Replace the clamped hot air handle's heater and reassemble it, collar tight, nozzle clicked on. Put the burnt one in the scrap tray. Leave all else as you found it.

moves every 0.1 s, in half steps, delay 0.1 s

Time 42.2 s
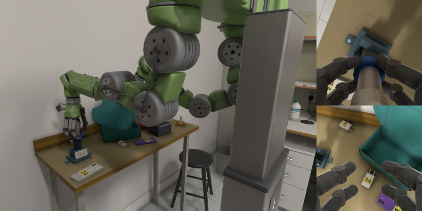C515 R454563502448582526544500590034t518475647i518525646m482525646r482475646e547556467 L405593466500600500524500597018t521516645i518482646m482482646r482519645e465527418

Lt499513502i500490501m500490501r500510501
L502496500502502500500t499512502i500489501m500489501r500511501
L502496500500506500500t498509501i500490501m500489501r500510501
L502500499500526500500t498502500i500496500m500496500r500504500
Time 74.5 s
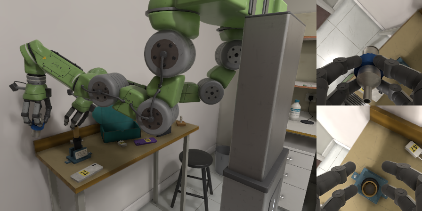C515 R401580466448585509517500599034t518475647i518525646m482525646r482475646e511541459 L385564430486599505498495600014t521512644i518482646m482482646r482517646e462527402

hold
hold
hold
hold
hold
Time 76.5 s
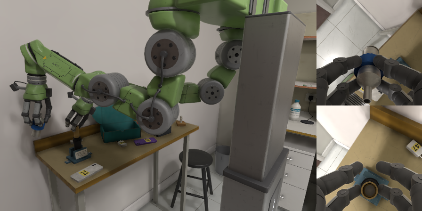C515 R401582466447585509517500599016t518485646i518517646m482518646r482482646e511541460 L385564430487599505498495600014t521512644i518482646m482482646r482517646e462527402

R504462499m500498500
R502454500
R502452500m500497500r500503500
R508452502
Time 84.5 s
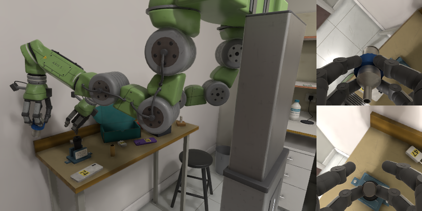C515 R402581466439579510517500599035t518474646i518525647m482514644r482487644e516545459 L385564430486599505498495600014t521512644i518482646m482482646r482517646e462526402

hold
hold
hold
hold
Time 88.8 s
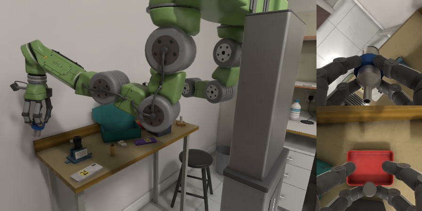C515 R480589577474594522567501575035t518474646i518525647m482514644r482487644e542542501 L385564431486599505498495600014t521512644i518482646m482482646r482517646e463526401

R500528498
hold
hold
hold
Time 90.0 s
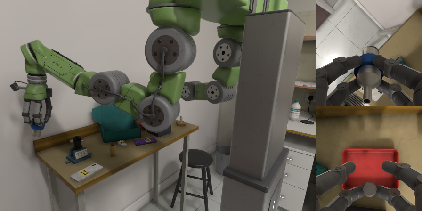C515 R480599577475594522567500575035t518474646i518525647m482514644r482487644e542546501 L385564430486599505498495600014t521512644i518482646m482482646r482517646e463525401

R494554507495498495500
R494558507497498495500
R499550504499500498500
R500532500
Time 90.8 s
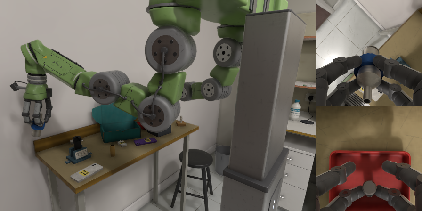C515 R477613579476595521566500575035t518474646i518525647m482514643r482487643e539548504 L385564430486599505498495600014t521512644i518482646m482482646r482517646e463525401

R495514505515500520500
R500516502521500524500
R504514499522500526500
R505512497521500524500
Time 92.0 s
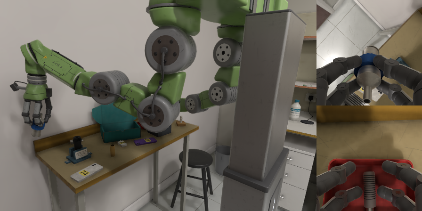C515 R476616580456581538566500575035t518474646i518525647m482520641r482481641e548560493 L385564431486599505498495600014t521512644i518482646m482482646r482517646e463526401

Rm500500504r500499504
Rm500496503r500503503
Rm500496503r500503503
Rm500498502r500502502
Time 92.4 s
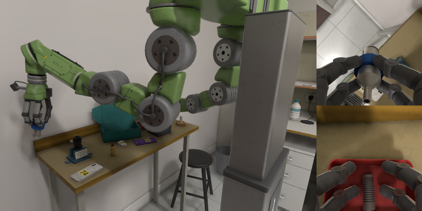C515 R476616580456581539566500575035t518474646i518525647m482520645r482480645e549560493 L385564430486599505498495600014t521512644i518482646m482482646r482517646e463525401

hold
hold
hold
R502486500m500506500r500495500
R502472500
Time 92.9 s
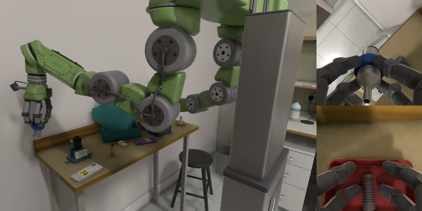C515 R476616580456581539566500575035t518474646i518525647m482520646r482480646e549560493 L385564431486599505498495600014t521512644i518482646m482482646r482517646e463525401

R502458499
R503448497r500498500
R504426499
R512412501500502500500
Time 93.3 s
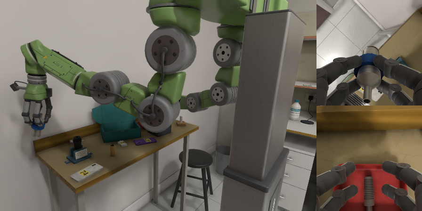C515 R476604580456581539566500575035t518474646i518525647m482526646r482475646e549557493 L385564431486599505498495600014t521512644i518482646m482482646r482517646e463525401

R546432505498508500500
R580462510495516497500
R600486513493524496500
R601494515493530496500
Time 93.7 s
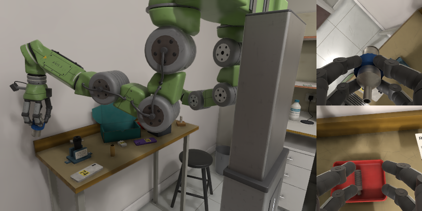C515 R487594582460582541572501570035t518474646i518525647m482526646r482475646e552555492 L385565430487599505498495600014t521512644i518482646m482482646r482517646e463525401

R599500515491532496500
R596498514491534496500
R594498513493534494500
R594498511495534495500
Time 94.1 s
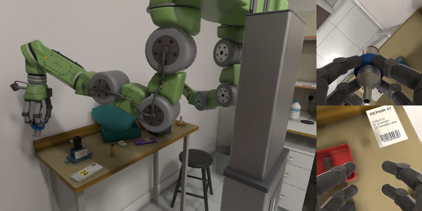C515 R510594585474586544588502548035t518474646i518525647m482526646r482475646e559555489 L385564431486599505498495600014t521512644i518482646m482482646r482517646e463525401

R594498511497534497500
R594498511497534497500
R592498513499532496500
R584500511499530498500
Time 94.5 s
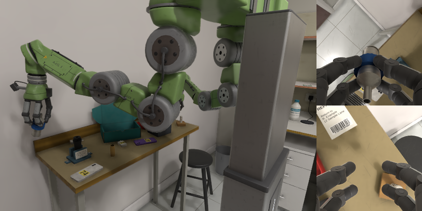C515 R528594587485587546596501528035t518474646i518525647m482526646r482475646e563555487 L385564431486599505498495600014t521512644i518482646m482482646r482517646e462525401

R562508507500524498500
R538518503500514498500
R518516501500506498500
R506506500
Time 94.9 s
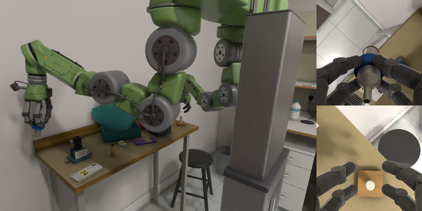C515 R540596589493588548599501514035t518474646i518525647m482526646r482475646e565556486 L385564431486599505498495600014t521512644i518482646m482482646r482517646e462525401

hold
hold
R500514502
R497532503
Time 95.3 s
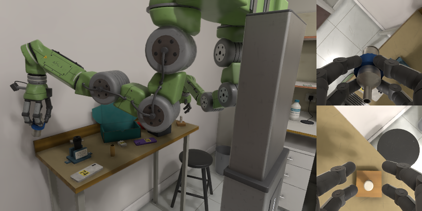C515 R540598589493588548599500514035t518474646i518525647m482526646r482475646e565556486 L385564431486599505498495600014t521512644i518482646m482482646r482517646e462525401

R497548503
R500552502
R502546499
R502532499
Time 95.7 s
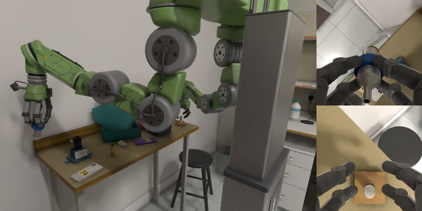C515 R539607590493588548599500514035t518474646i518525647m482526646r482475646e565558486 L385564431486599505498495600014t521512644i518482646m482482646r482517646e462525401

R502518499
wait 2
R500498498
Rm500491500r500509500
Rm500482495r500518495
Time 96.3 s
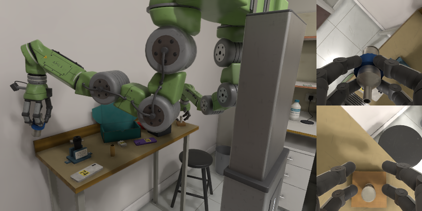C515 R539610590493588548599500514035t518474646i518525647m482526646r482475646e565560486 L385564431486599505498495600014t521512644i518482646m482482646r482517646e462525401

Rm500481493r500519493
Rm500482492r500518492
Rm500482491r500518491
hold
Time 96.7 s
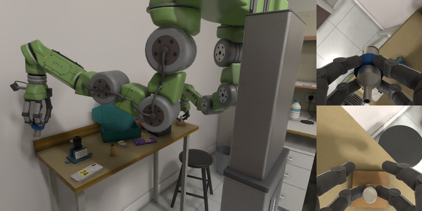C515 R539610590493588548599500514035t518474646i518525647m482514644r482486644e565560486 L385564431486599505498495600014t521512644i518482646m482482646r482517646e462525401

hold
hold
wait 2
R502492499
R502482499
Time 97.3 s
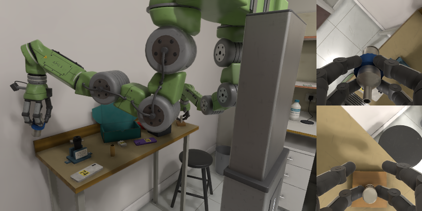C515 R539610590493588548599500514035t518474646i518525647m482514643r482487643e565560486 L385564431486599505498495600014t521512644i518482646m482482646r482517646e462525401

R500474498
R499468496
R490448489500498500500
R479426478500494500500
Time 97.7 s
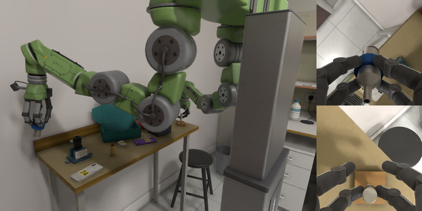C515 R539605589493587548599500514035t518474646i518525647m482514643r482487643e565559486 L385564431486599505498495600014t521512644i518482646m482482646r482517646e462525401

R460424461500488500500
R441432446500482500500
R430444435498476500500
R425454430498470500500
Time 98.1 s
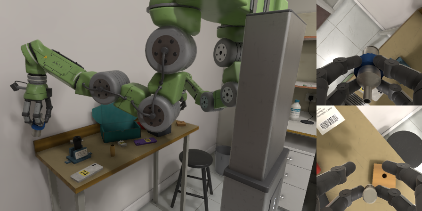C515 R529590581488587548597500524035t518474646i518525647m482514643r482487643e564555482 L385564431486599505498495600014t521512644i518482646m482482646r482517646e462525401

R422468427498468500500
R422480427496468499500
R420488426496468499500
R418490426496470501500
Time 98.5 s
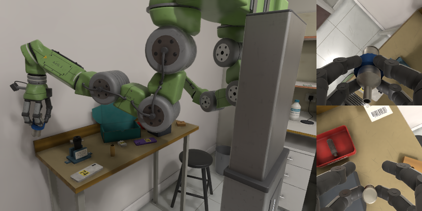C515 R510583564478588542588499547035t518474646i518525647m482514643r482487643e563553476 L385564430486599505498495600014t521512644i518482646m482482646r482517646e462525401

R418494424496470501500
R420492424498468501500
R420492424498468500500
R420492426500468502500
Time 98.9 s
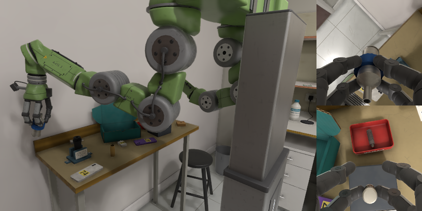C515 R492582548470589535575499566035t518474646i518525647m482514643r482487643e560552473 L385564430486599505498495600014t521512644i518482646m482482646r482517646e462525401

R420492426500470502500
R422492425500470502500
R420492424501472502500
R420492426501474504500
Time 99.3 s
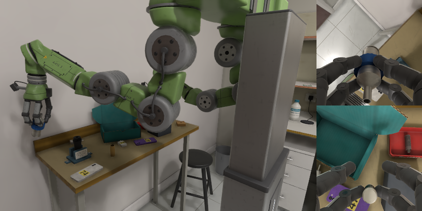C515 R476580534463588529562499579035t518474646i518525647m482514643r482487643e557551471 L385564430486599505498495600014t521512644i518482646m482482646r482517646e462525401

R420492426499478504500
R420490424500482502500
R422490425500486502500
R422490425500486502500
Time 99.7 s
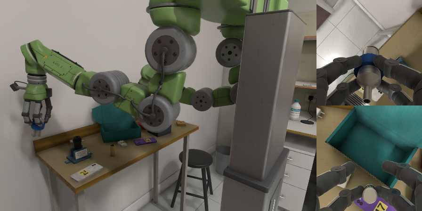C515 R458579518458588524549499587035t518474646i518525647m482514643r482487643e551549471 L385564430486599505498495600014t521512644i518482646m482482646r482517646e463526401

R422492427500486502500
R420490426500488502500
R422490427500488502500
R422490425500486500500
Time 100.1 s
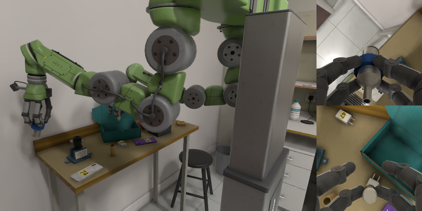C515 R438577501456588520540500592035t518474646i518525647m482514643r482487643e537545469 L385564430486599505498495600014t521512644i518482646m482482646r482517646e463526401

R422490425500484500500
R422490427498484501500
R423490427498484501500
R422490427500484502500
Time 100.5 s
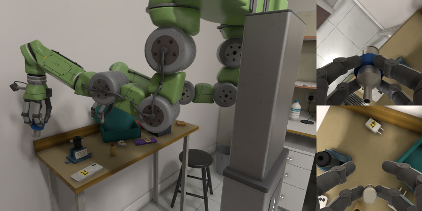C515 R423576487455588515531500595035t518474646i518525647m482514643r482487643e527541466 L385565430486599505498495600014t521512644i518482646m482482646r482517646e463526401

R422490427500484502500
R425494428500484502500
R437514439500488502500
R452534455499490504500
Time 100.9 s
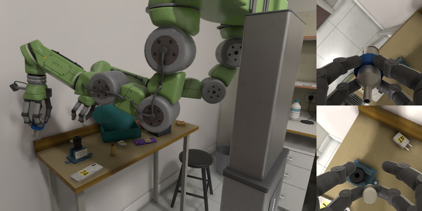C515 R406575471454588510520500598035t518474646i518525647m482514643r482487643e513533462 L385565430486599505498495600014t521512644i518482646m482482646r482517646e463526401

R475542475
R493538494
R503524503
hold
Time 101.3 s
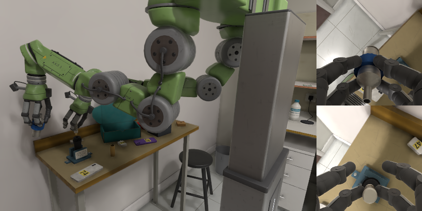C515 R400583466452588508517500599035t518474646i518525647m482514643r482487643e508533460 L385565430486599505498495600014t521512644i518482646m482482646r482517646e463526401

hold
hold
hold
hold
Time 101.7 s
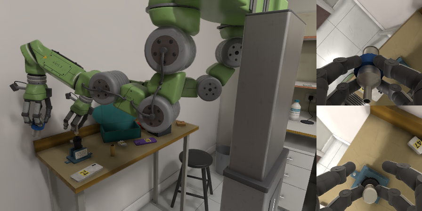C515 R400584466452587508517500599035t518474646i518525647m482514643r482487643e508533460 L385565430487599505498495600014t521512644i518482646m482482646r482517646e463525401

hold
R506496501
hold
R504498501
hold
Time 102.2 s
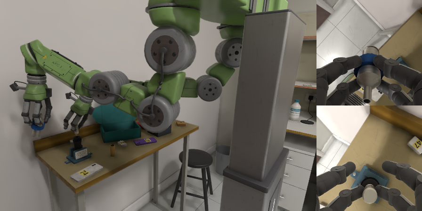C515 R401584467452587508517500599035t518474646i518525647m482514643r482487643e509534460 L385564430486599505498495600014t521512644i518482646m482482646r482517646e463525401

hold
R504502501
R504508501
R504510501
R504508501
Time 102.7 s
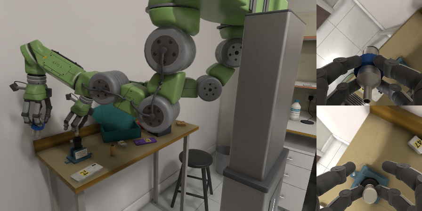C515 R401585467452587508517500599035t518474646i518525647m482514643r482487643e508534460 L385565430486599505498495600014t521512644i518482646m482482646r482517646e463525401

R504508501
R504510499
R504512499
R504514499
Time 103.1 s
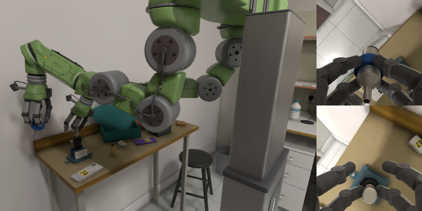C515 R401586467452587508517500599035t518474646i518525647m482514643r482487643e508535460 L385564430486599505498495600014t521512644i518482646m482482646r482517646e463525401

R504514501
hold
hold
hold
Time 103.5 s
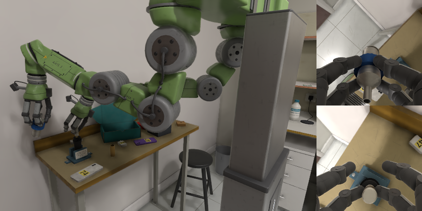C515 R400587467452587508517501599035t518474646i518525647m482514643r482487643e508535460 L385564430486599505498495600014t521512644i518482646m482482646r482517646e463525401

R506508500m500491497r500509497
R506504500m500499500r500501500
Rt500499500i500501500m500501500r500499500
hold
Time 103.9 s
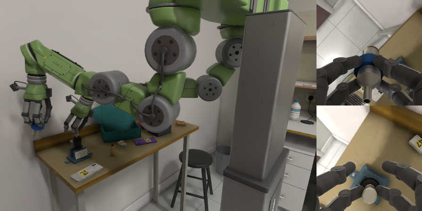C515 R401587467452587508517500599035t518474646i518525647m482515643r482486643e508535460 L385565430486599505498495600014t521512644i518482646m482482646r482517646e463526401

Rt500501500
R504498501
R504484501
R506472500m500499500
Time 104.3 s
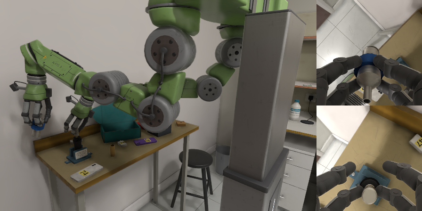C515 R401587467452587508517500599035t518475646i518526647m482516643r482484643e508535460 L385565430487599505498495600014t521512644i518482646m482482646r482517646e463525401

R506458500r500502500
R506450500
R506454500
R504464499m500498499r500502499
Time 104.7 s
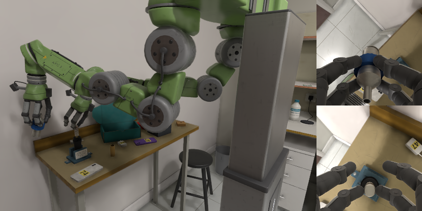C515 R401579467452587508517500599035t518475646i518526647m482516643r482485644e509532460 L385564430487599505498495600014t521512644i518482646m482482646r482517646e463525401

R504482499m500505501r500494501
R504492501m500508502r500491502
R504498501t500499500i500499500m500508503r500491503
Rm500506502r500494502
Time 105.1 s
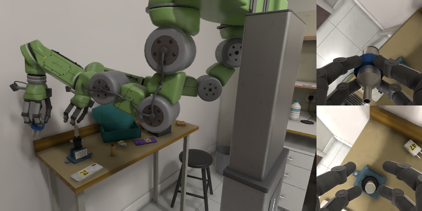C515 R401576467452587508517500599035t518475646i518526647m482520644r482480645e509530460 L385565430486599505498495600014t521512644i518482646m482482646r482517646e463525401

Rm500491502r500509502
Rm500487498r500514498
Rm500485497r500515496
Rm500485495r500515495
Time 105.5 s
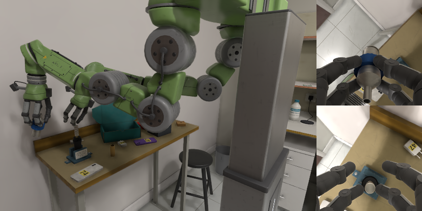C515 R401576467452587508517500599035t518474646i518525647m482512645r482489645e509530460 L385564430486599505498495600014t521512644i518482646m482482646r482517646e463525401

Rm500489497
hold
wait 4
R504502501
R504506501
